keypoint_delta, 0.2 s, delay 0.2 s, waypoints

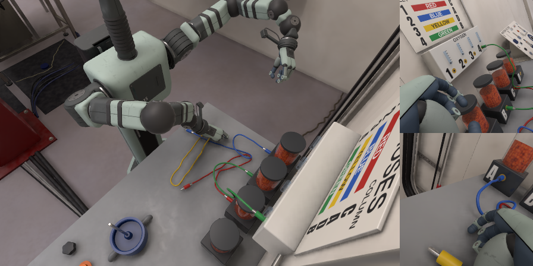R 62 855 560, 19 90 38, 89 0 -46, 40, tips 13 3 97, 12 76 98, 5 37 62, -8 34 55. L 251 577 602, -37 85 -38, -20 33 92, 14, tips 14 -21 90, 14 -58 92, 6 -36 63, -8 -34 55. Base. Camera 861, -2 83 55, 100 3 0

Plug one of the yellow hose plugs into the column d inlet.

R500503501496500500504500496t499500499i500499499m500500500r500500500 L501500500499500500499500500t500500500i500500499m500499498r500500500 B500500500
